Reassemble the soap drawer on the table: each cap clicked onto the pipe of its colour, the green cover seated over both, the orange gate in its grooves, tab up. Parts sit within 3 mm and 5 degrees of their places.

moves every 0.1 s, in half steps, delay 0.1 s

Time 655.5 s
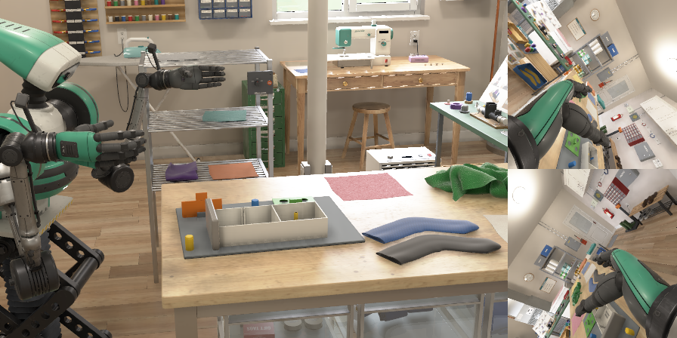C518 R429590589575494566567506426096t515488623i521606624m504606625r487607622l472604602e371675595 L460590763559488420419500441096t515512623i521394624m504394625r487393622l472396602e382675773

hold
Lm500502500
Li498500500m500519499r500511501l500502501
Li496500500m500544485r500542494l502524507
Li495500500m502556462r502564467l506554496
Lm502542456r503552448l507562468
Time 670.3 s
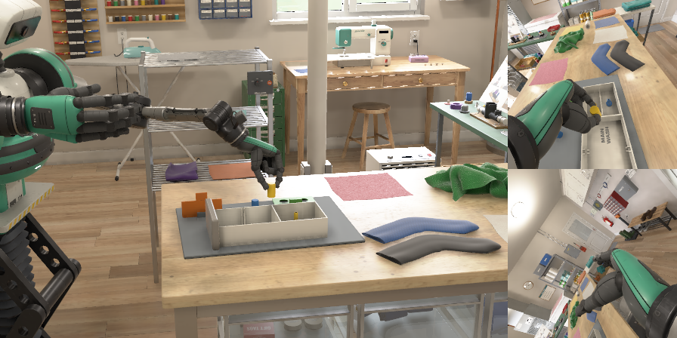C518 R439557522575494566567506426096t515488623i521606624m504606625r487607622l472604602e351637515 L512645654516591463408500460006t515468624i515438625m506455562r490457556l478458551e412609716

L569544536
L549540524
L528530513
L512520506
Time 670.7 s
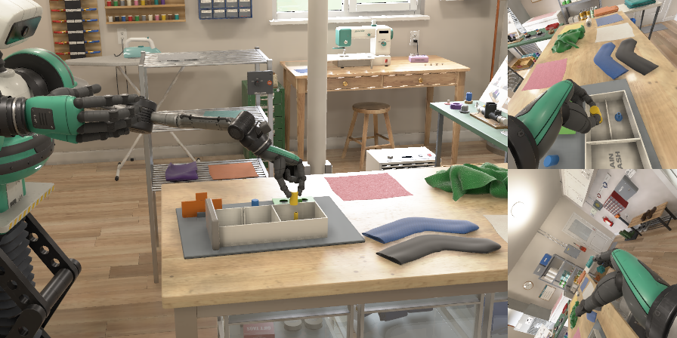C518 R439557522575494566567506426096t515488623i521606624m504606625r487607622l472604602e351637515 L523653660516591463408500460006t515468624i515438625m506455562r490457556l478458551e416611710

L502510502
L500504500
hold
hold
L498508498504500500500t502482494i503518493
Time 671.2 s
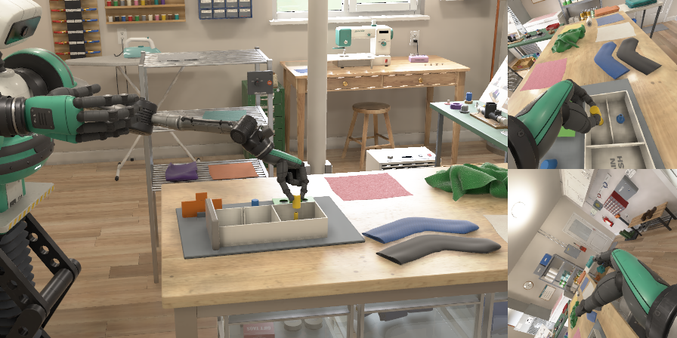C518 R439557522575494566567506426096t515488623i521606624m504606625r487607622l472604602e351637515 L524654660517591463408501460006t515468624i515438625m506455562r490457556l478458551e416611709

L496514498506500500500t502480493i504520492
L498514498
L500510500
L500514500
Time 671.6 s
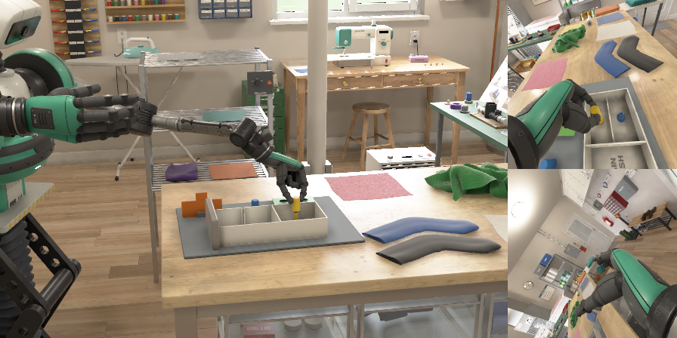C518 R439557522575494566567506426096t515488623i521606624m504606625r487607622l472604602e351637515 L524656660517592465408502460006t515468624i517438625m506455562r490457556l478458551e416612709

L498520500
L498526500
L500528502
L500528500
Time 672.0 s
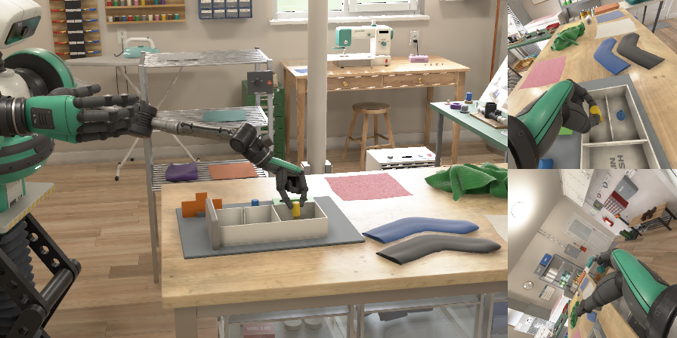C518 R439557522575494566567506426096t515488623i521606624m504606625r487607622l472604602e351637515 L523661660517592465408502460006t514468624i518438625m506455562r490457556l478458551e416614707

L500528500t504480493
L500524500
L500520500e502500498
L500520502
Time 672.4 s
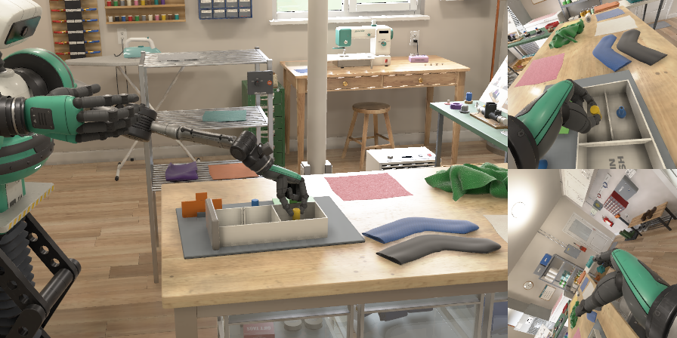C518 R439557521575494566567506426096t515488623i521606624m504606625r487607622l472604602e351637515 L524664660517592465408502460006t515468624i518439624m506455562r490457556l478458551e416615707

hold
L500510500
L500502500
L500496500
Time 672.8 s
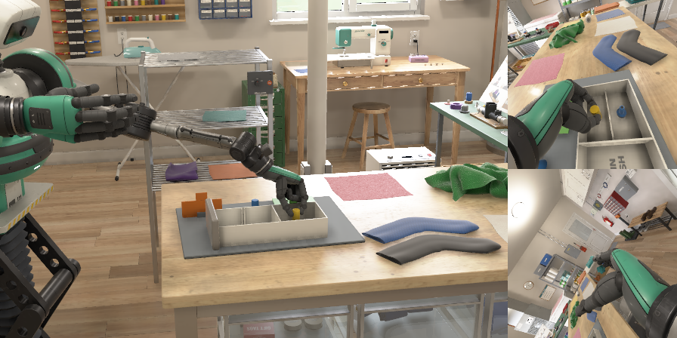C518 R439557521575494566567506426096t515488623i521606624m504606625r487607622l472604602e351637515 L524665660518592465408502460006t516468624i518439624m506455562r490457556l478458551e416614707

L500492500500500502500
L500490500
Lt504479493i501519493
L500492500
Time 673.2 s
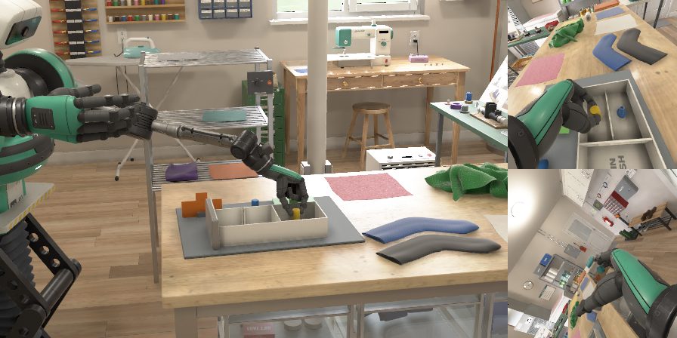C518 R439557522575494566567506426096t515488623i521606624m504606625r487607622l472604602e351637515 L524664660516592465408501460006t515468624i518439624m506455562r490457556l478458551e416614707

hold
hold
hold
L500502500502500500500t503489497i502510497
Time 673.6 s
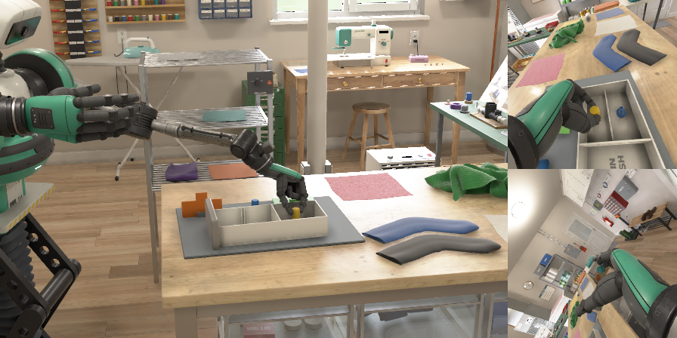C518 R439557522575494566567506426096t515488623i521606624m504606625r487607622l472604602e351637515 L524664660517592465408501460006t515468624i516439624m506455562r490457556l478458551e416614707

L500504500504500500500t500499500i500499500
Lt500501500
Lt500501500i500498500
Lt500502500i500498500
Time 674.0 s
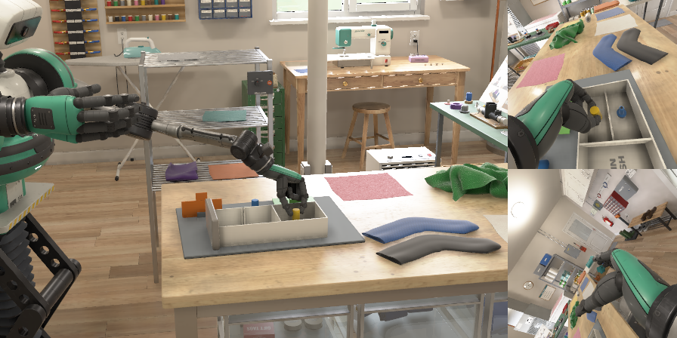C518 R439557522575494566567506426096t515488623i521606624m504606625r487607622l472604602e351637515 L524664660517593467408502460009t514470624i516437625m506455562r490457556l478458551e416614707

Lt500502500i500498500
L500488500t500508500i499493500m500501504r500501504l501502502
L498474500m500502507l500501503
L488460510496490498500t501505500m500501508r500502507l501502505
L475458525492478494500m500501507l500501503
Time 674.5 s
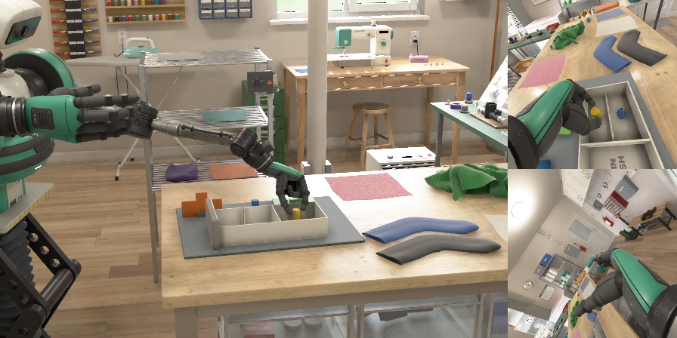C518 R439557522575494566567506426096t515488623i521606624m504606625r487607622l472604602e351637515 L523661660517593467408502460019t514477624i515430625m506457567r490458559l478459553e416613709

L454466546490474492500i500499501m500500502r500499503
L436478562490474492500m500500502r500500502l500500502
L426492573490474494500m500500502r500500502
L424502573490474494500r500501503e428480571
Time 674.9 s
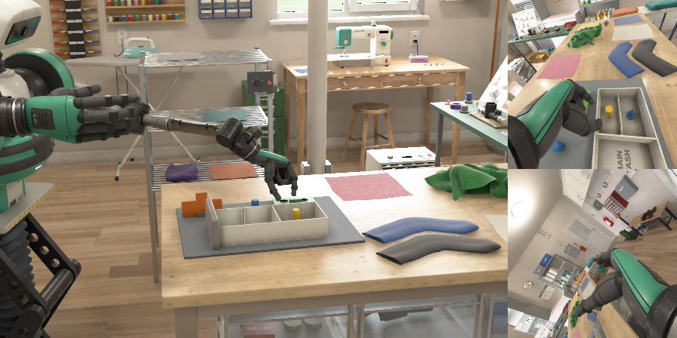C518 R439557522574494566567506426096t515488623i521606624m504606625r487607622l472604602e351637515 L514654670529589464418503443020t515478624i515428626m507457572r490459564l478460557e404612722

L428512569490474492500m500500502r500500501l500500502e430476562
L436516562490474492500r500500501e438476550
L450522546490474494500
L467520531490474494500l501501501
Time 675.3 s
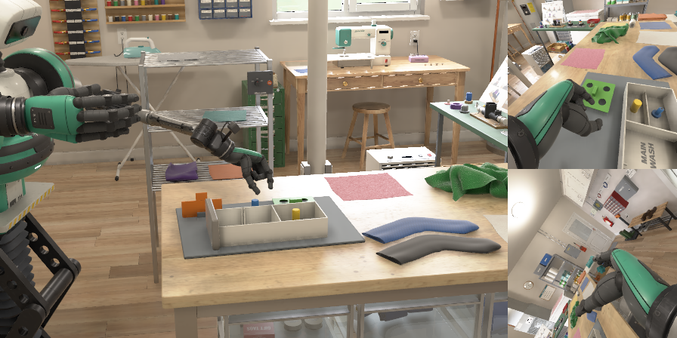C518 R439557522575494566567506426096t515488623i521606624m504606625r487607622l472604602e351637515 L501656683539585464429503429020t515478624i515428626m507457574r490459566l478460559e393608732

L483516517492482494500
L492510506496490498500
L498506502
L500502500500498500500
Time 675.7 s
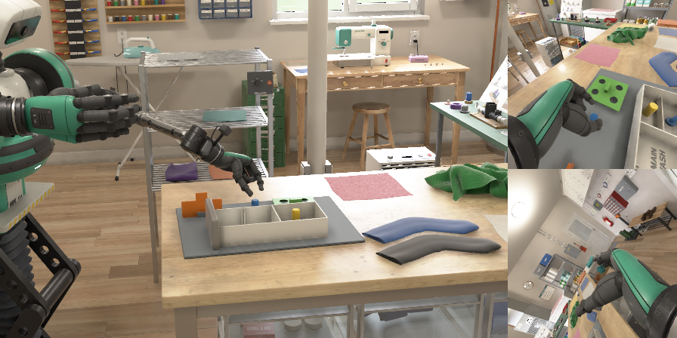C518 R439557522575494566567506426096t515488623i521606624m504606625r487607622l472604602e351637515 L497659688547581465439500420020t515478624i515428626m507457574r490459566l479461560e389608734

hold
hold
L498508500
L496516500
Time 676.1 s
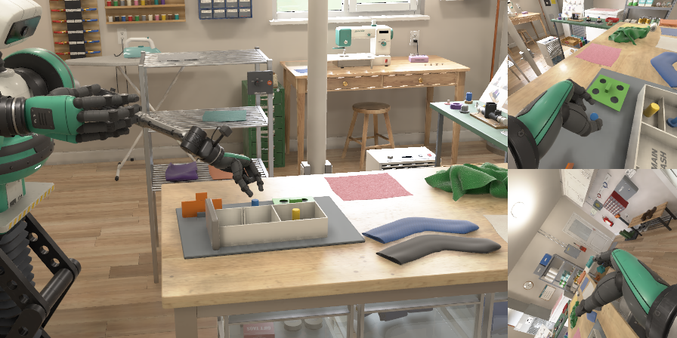C518 R439557522575494566567506426096t515488623i521606624m504606625r487607622l472604602e351637515 L497660688547581465440500420020t515478624i515428626m507457574r490459566l479461560e389608734

L496524500498498500500
L498528500
L498528500500500500500
L500522500
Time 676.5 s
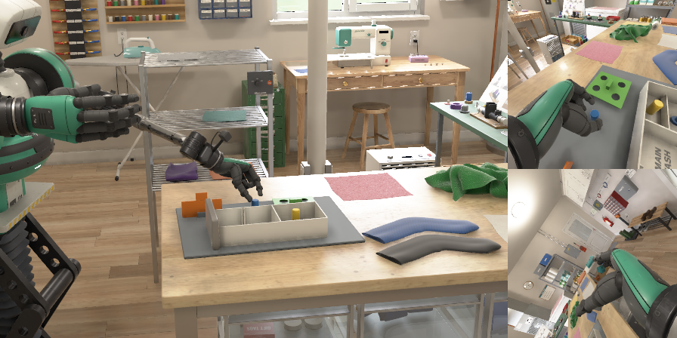C518 R439557522575494566567506426096t515488623i521606624m504606625r487607622l472604602e351637515 L496665687547581465441499419020t515478624i515428626m507457574r490459566l479461560e389611733

L500514500
hold
L500502500
hold
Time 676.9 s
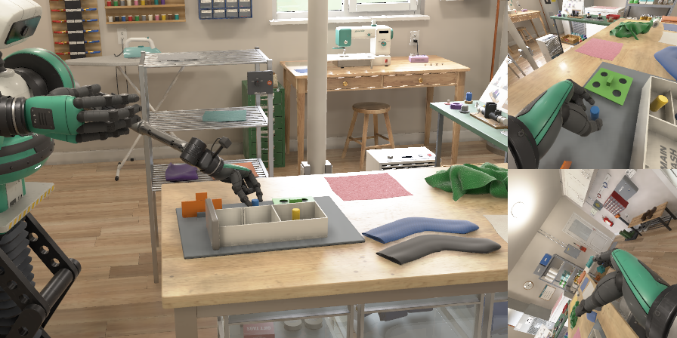C518 R439557522575494566567506426096t515488623i521606624m504606625r487607622l472604602e351637515 L496668687547581465441500420020t515478624i515428626m507457574r490459566l479461560e389612732

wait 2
Lt500494500i500507500
Lt500489500
Li500507499
Lt500496500i501507500
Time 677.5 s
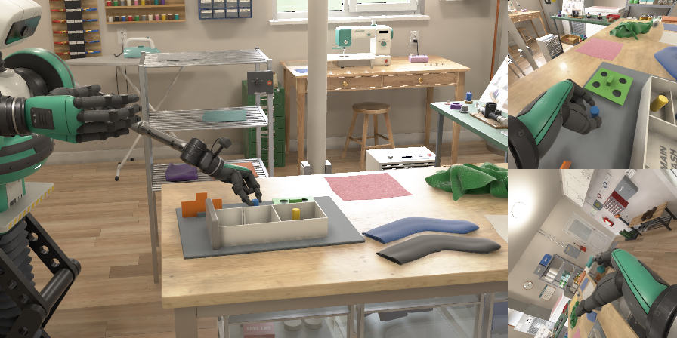C518 R439557522575494566567506426096t515488623i521606624m504606625r487607622l472604602e351637515 L497668687547581465441500420009t515469624i515435626m507457574r490459566l479461560e389612732

Lt500501500i500503500
Lt501496498i501507498m500499499r500500499l500500499
Lt501488496i501511496m500500497r500500497l501500497
Lt502485495i502513495
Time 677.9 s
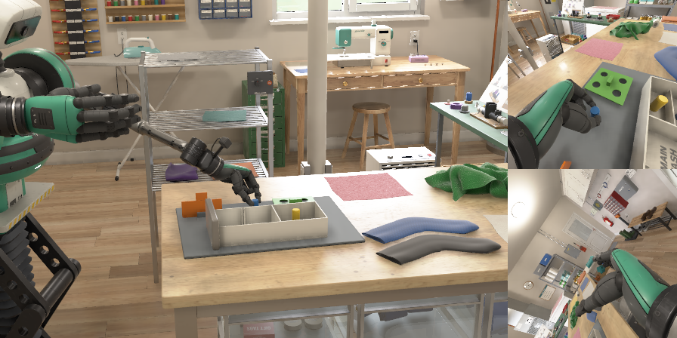C518 R439557522575494566567506426096t515488623i521606624m504606625r487607622l472604602e351637515 L497668687547581465441500420007t515470624i516438625m507457573r490459566l479461559e389612732

L500492500t501486496i502512496m500500497r500500497l501499497
L500476500m500500497r500500497l501500497
L506458492m500500497
L515440479m500500497r500500497l500500498
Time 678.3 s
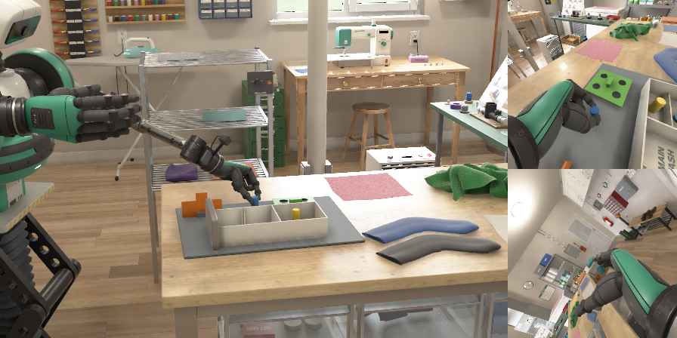C518 R439557522575494566567506426096t515488623i521606624m504606625r487607622l472604602e351637515 L497664687547581465441500419006t515468624i516438625m507456570r490460562l479461555e389611733

L529434461
L544438438m500500497r500499497l500499498e553512464
L555450422
L561462414m500500497r500499497l500499498
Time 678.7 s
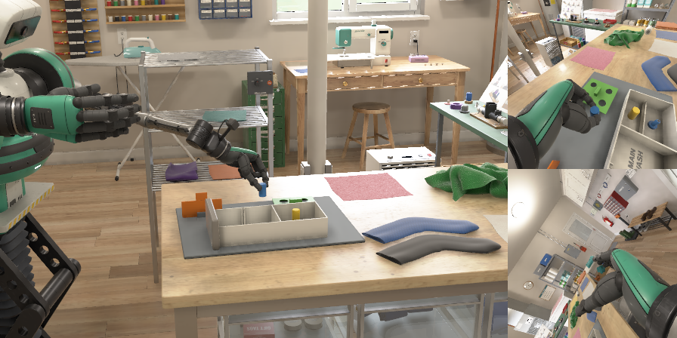C518 R439557522575494566567506426096t515488623i521606624m504606625r487607622l472604602e351637515 L503651678547581465440500420006t515468624i516438625m507456566r490459559l479460553e395611729

L563476412
L563488410
L561502412m500499498r500499499l500499499e563510412
L557518416e555506412
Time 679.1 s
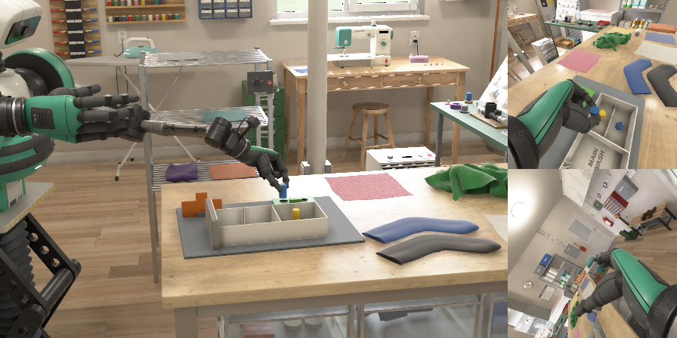C518 R439557522575494566567506426096t515488623i521606624m504606625r487607622l472604602e351636515 L518647657547581465440500420006t515468624i516438625m507456564r490459557l478459551e413617708

L548528434e539504427
L531536457
L515530479
L506520494
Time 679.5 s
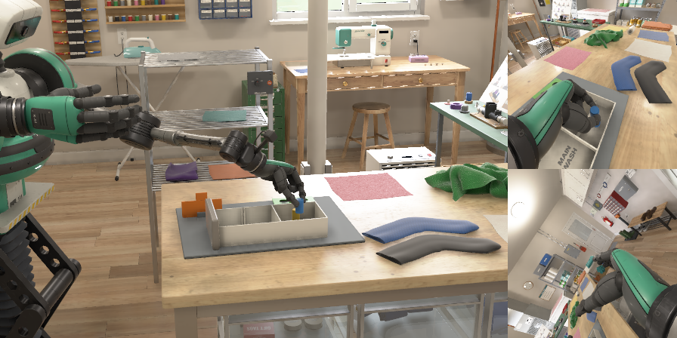C518 R439557521575494566567506426096t515488623i521606624m504606625r487607622l472604602e351637515 L525653646547581465440500420006t515468624i516438625m507455563r490458556l478458551e419618697

L500512500
hold
hold
hold
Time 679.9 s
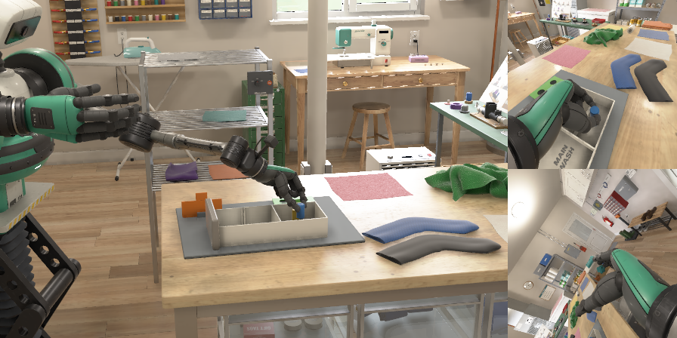C518 R439557522575494566567506426096t515488623i521606624m504606625r487607622l472604602e351637515 L525655646547581465440500420006t515468624i516438625m507455563r490458556l478458551e419618696

L500506500t503481493i503518493r499499500
L502512500t503479493i503520493
L502518500i503520492
L500522500
L498526500
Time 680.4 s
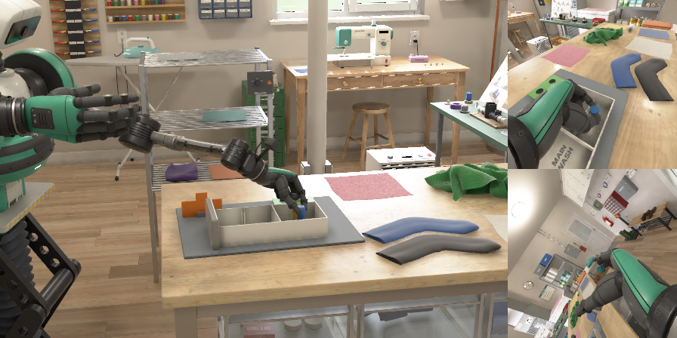C518 R439557522575494566567506426096t515488623i521606624m504606625r487607622l472604602e351637515 L526657646547581465440500420006t516468624i515438625m507455562r490457556l478458551e419619695

L500530500
L500532500
L500528500
L498524500
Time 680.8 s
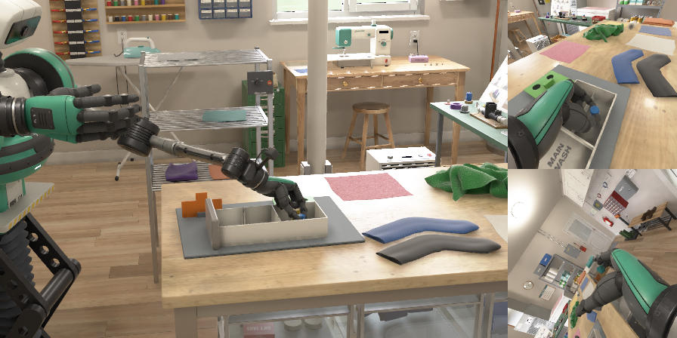C518 R439557522575494566567506426096t515488623i521606624m504606625r487607622l472604602e351637515 L526664645547581465440500420006t516468624i515438625m507455563r490457556l478458551e418621693

L498524500500500500500
L498522500
hold
L500510500t500479492
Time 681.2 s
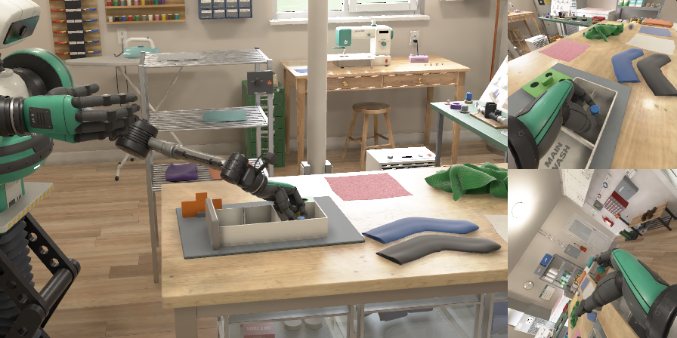C518 R438557522575494566567506426096t515488623i521606624m504606625r487607622l472604602e351637515 L526665645548580465440501420006t518468624i515438625m507455563r490457556l478458551e417622693

L500500500
L500494500
L500492500
L500490500
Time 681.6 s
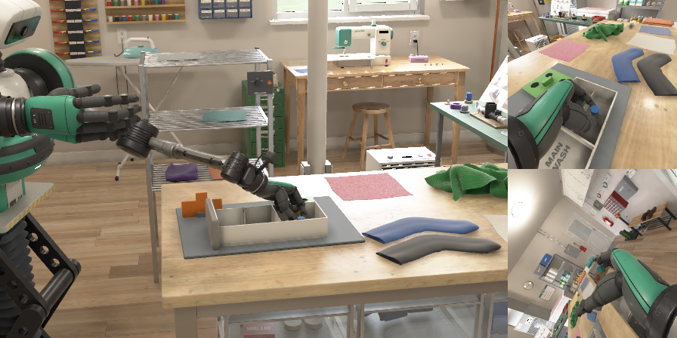C518 R439557522575494566567506426096t515488623i521606624m504606625r487607622l472604602e351637515 L526664645547581465440500420006t516468624i515438625m507455563r490457556l478458551e418622693

hold
hold
L500496500
hold
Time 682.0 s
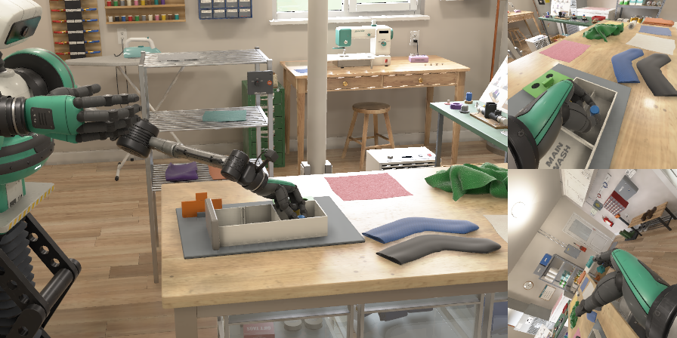C518 R439557522575494566567506426096t515488623i521606624m504606625r487607622l472604602e351637515 L526663645547581465440500420006t516468624i515438625m507455563r490457556l478458551e418622693

hold
L500502500498500496500t500489497i502511497
L500506500496500494500t501500500i500501500
L500506500t500501500i500499500
L500502500500500498500t500502500i500499500
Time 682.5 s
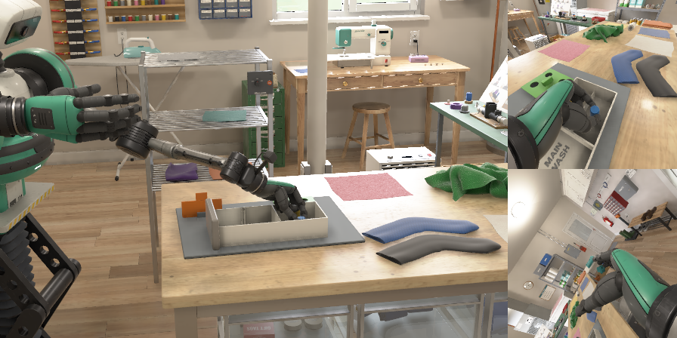C518 R439557522575494566567506426096t515488623i521606624m504606625r487607622l472604602e351637515 L526664645549579464440500420008t516469624i515437625m507455563r490457556l478458551e417622694

Lt500502500i500498500
L498498500t500502500i500498500
L500488500t500506500i500493500m500501504r500501502l500501503e504492508
L500476504500498500500i500494500m500501506r501503504e504488510
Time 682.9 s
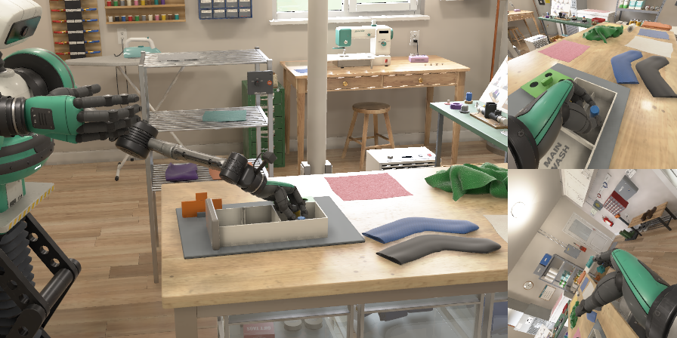C518 R439557521575494566567506426096t515488623i521606624m504606625r487607622l472604602e351637515 L526664645550579464440501420011t516471624i515435625m507455563r490457556l478458551e417622694

L498460514500488498500i500496500m499499507r500502506l501502506e506490506
L497454528498476498500t499502500m499500506r500501503l500501504e506490502
L498460556498468500500m500500506r500500502l500500502e502490510
L499470580500466500500m500500502r500500502l500500502e497490520
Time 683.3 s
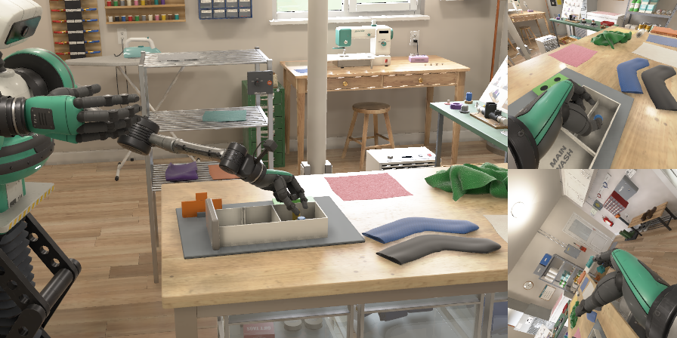C518 R439557521575494566567506426096t515488623i521606624m504606625r487607622l472604602e351637515 L526655652555578471453500412019t515477624i515430625m506456572r490460562l478460556e418620696

L497484596500468498500m500500502
L497492598500468498500m500500501r500500502
L497502600500468500500r500500502l501500502
L497510598500468500500m500500501r500500502
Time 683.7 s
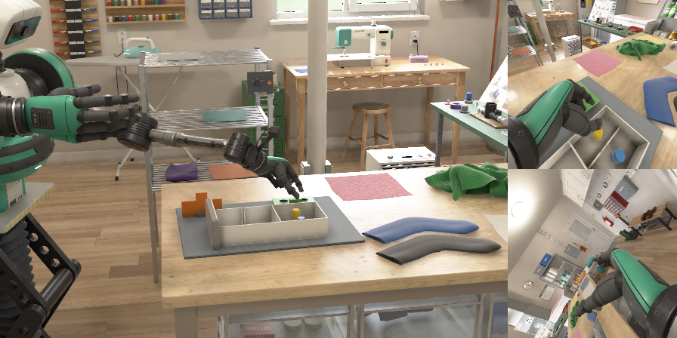C518 R439557522575494566567506426096t515488623i521606624m504606625r487607622l472604602e351637515 L526653673561578484475500403019t515477624i515430625m506456573r490460564l478461558e416619701

L497520592500468498500r500500502e496496510
L497528578500468498500e502498500
L498526556500468498500
L497526534498468500500
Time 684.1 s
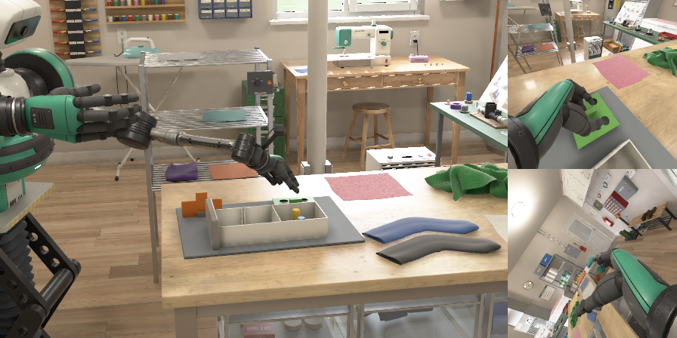C518 R439557522575494566567506426096t515488623i521606624m504606625r487607622l472604602e351636515 L526658689563577496495500400019t515477624i515430625m506456574r490460566l479461560e416619702

L499516516500476500500
L500508506500488500500
L500502502500496500500
L500500502500498500500
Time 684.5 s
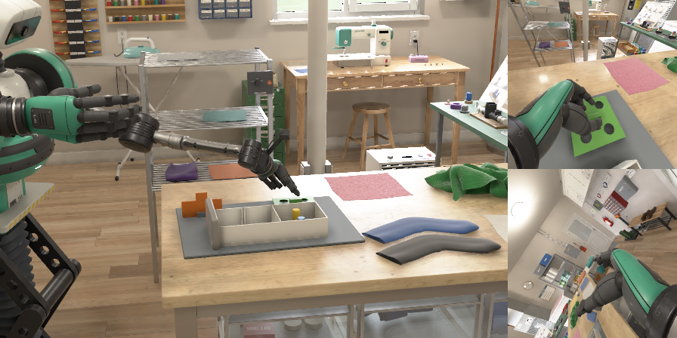C518 R439557521575494566567506426096t515488623i521606624m504606625r487607622l472604602e351637515 L526661692563577505509499400019t515477624i515430625m506456574r490460566l479461560e418619697

L500500500
hold
Lt500498500i500502500
L498508500t500495499i500505499
L498518500t500498500i500502500
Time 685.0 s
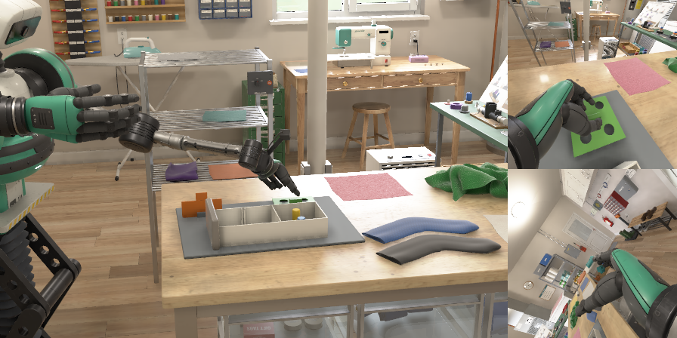C518 R439557522575494566567506426096t515488623i521606624m504606625r487607622l472604602e351637515 L526661692563577505509499400018t515477624i515430625m506456574r490460566l479461560e418619697

L498526500t500495499i500505499r500500499
L500528500t501489498i501511498m500500497r500500497l500500497
L500526500t500499500i500501500m500500501r500501500l500501500
L500522500t500504501i500496501m500500501r500500501
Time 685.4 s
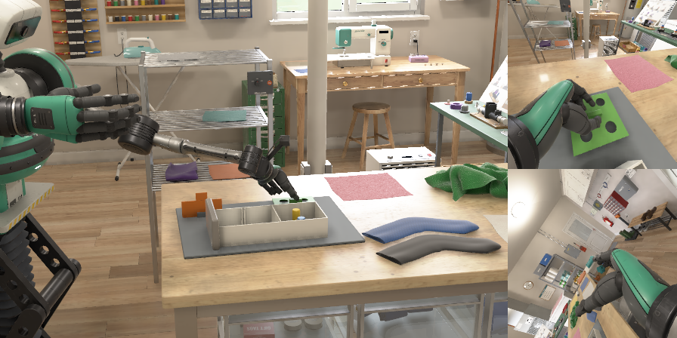C518 R439557522575494566567506426096t515488623i521606624m504606625r487607622l472604602e351637515 L526667692563577505509499400005t515468623i516439624m506456572r490460564l479460558e418620695

L500514500i499492502l500500502
hold
hold
L500500500t500501500
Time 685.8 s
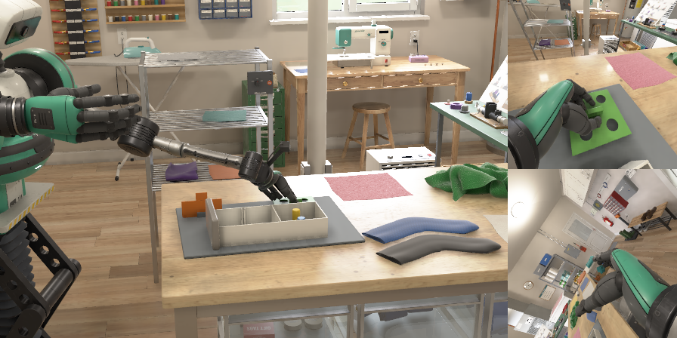C518 R439557522575494566567506426096t515488623i521606624m504606625r487607622l472604602e351637515 L526669692563577505509499400015t515474624i515432626m506456574r490460566l478461560e418621694

hold
L500500500
Lt500498500i500504499
Lt500496500i500507499
Lt500496500i500506500
Lt500496500i500504500
Lt500496500i501504500
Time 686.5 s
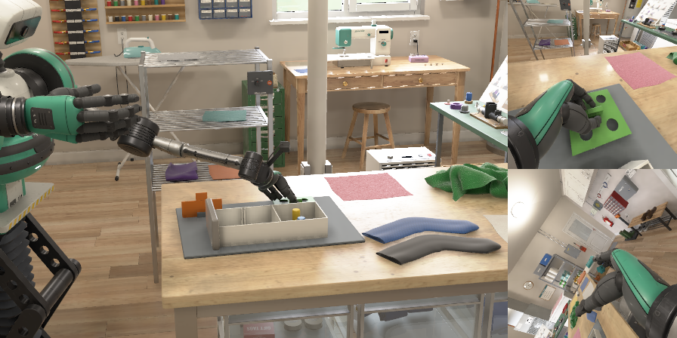C518 R439557522575494566567506426096t515488623i521606624m504606625r487607622l472604602e351637515 L526670692563577505509499400010t515471624i515437625m506456574r490460566l478461560e418621694

Li501505500
Lt500496500
Lt500496500i500505500
Lt500496500i499500500
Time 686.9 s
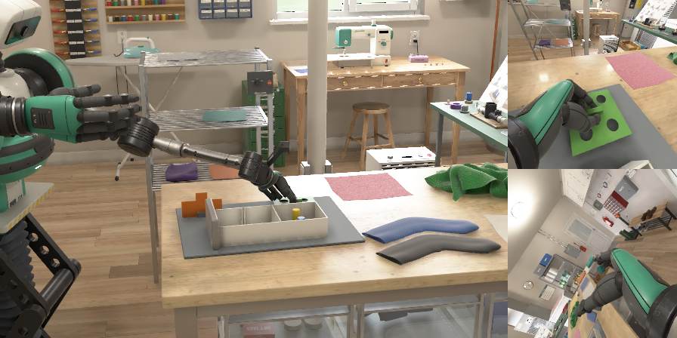C518 R439557522575494566567506426096t515488623i521606624m504606625r487607622l472604602e351637515 L526670692563577505509499400003t515467624i516442626m506456574r490460566l478461560e418621694

Lt500499500i500503499
Lt500495498i501507497m500500498r500500498l501500498
Lt501491497i502512496m500500497r500500497
L500498500t501489496m500500497l501500497
L500492500500502500500m500500497r500500497
